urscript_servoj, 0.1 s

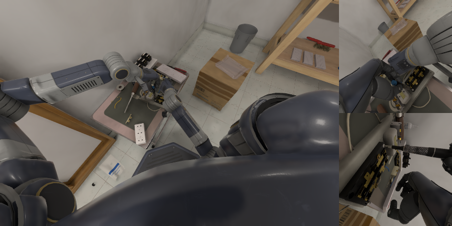R joints 75 -2 -96 104 -38 -52 -26, 513 -174 523, 47 -66 -59, 82 58 0, 13, tips 18 27 106, 18 67 108, 7 44 74, -10 40 66, -21 39 59. L joints 22 88 -97 94 78 -47 13, 468 -54 611, 2 1 -100, -46 89 0, 5, tips 18 -37 124, 24 -56 125, 6 -57 124, -10 -43 56, -22 -42 51. Torso joints 243. Camera 91 -19 1083, 42 -14 -90, -31 -95 0
servoj([1.3118, -0.0307, -1.6706, 1.8189, -0.6651, -0.9097, -0.4515]) # right
rq_move(220) # right
set_thumb([0.018, 0.027, 0.106]) # right
set_index([0.018, 0.067, 0.108]) # right
set_middle([0.007, 0.044, 0.074]) # right
set_ring([-0.010, 0.040, 0.066]) # right
set_little([-0.021, 0.039, 0.059]) # right
servoj([0.3854, 1.5309, -1.6906, 1.6396, 1.3572, -0.8248, 0.2278]) # left
rq_move(242) # left
set_thumb([0.018, -0.037, 0.124]) # left
set_index([0.024, -0.056, 0.125]) # left
set_middle([0.006, -0.057, 0.124]) # left
set_ring([-0.010, -0.043, 0.056]) # left
set_little([-0.022, -0.042, 0.051]) # left
set_torso([0.243])

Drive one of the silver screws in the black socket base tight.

servoj([1.3147, -0.0345, -1.6705, 1.8190, -0.6653, -0.9082, -0.4557]) # right
set_ring([-0.010, 0.041, 0.066]) # right
servoj([0.3868, 1.4577, -1.6142, 1.5089, 1.6558, -0.8928, -0.3586]) # left
rq_move(255) # left
set_thumb([0.015, -0.053, 0.119]) # left
set_index([0.022, -0.048, 0.122]) # left
set_middle([0.006, -0.050, 0.122]) # left
set_ring([-0.011, -0.043, 0.056]) # left
set_little([-0.021, -0.041, 0.051]) # left
